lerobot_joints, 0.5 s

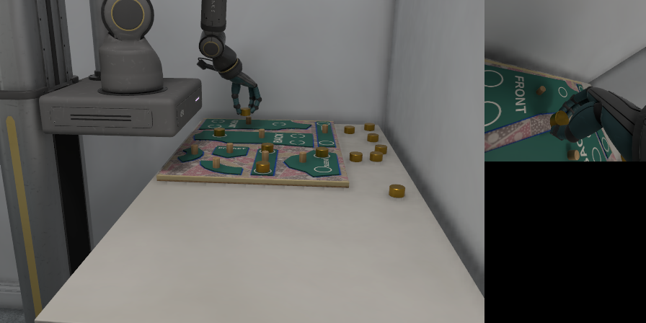R joints -19 35 39 137 45 -35 -43, 270 307 76, 0 0 -100, 76 64 1, 24, tips 14 21 105, 18 57 106, 3 57 105. Torso joints 566. Base. Camera 423 -1047 365, -11 94 -31, 99 12 0
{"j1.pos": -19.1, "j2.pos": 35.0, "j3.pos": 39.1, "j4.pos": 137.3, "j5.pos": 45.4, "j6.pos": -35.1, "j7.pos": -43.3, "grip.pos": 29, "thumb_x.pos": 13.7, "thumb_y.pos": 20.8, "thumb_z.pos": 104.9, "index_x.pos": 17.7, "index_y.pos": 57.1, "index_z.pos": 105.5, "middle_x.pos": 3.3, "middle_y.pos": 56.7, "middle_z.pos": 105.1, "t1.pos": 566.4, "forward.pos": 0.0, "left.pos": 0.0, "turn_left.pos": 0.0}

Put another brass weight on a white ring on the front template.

{"j1.pos": -36.9, "j2.pos": 47.4, "j3.pos": 41.5, "j4.pos": 133.2, "j5.pos": 54.2, "j6.pos": -51.2, "j7.pos": -38.9, "grip.pos": 11, "thumb_x.pos": 13.7, "thumb_y.pos": 33.8, "thumb_z.pos": 101.9, "index_x.pos": 17.3, "index_y.pos": 47.9, "index_z.pos": 103.2, "middle_x.pos": 3.6, "middle_y.pos": 53.2, "middle_z.pos": 104.0, "t1.pos": 566.4, "forward.pos": -0.1, "left.pos": 0.0, "turn_left.pos": 0.0}
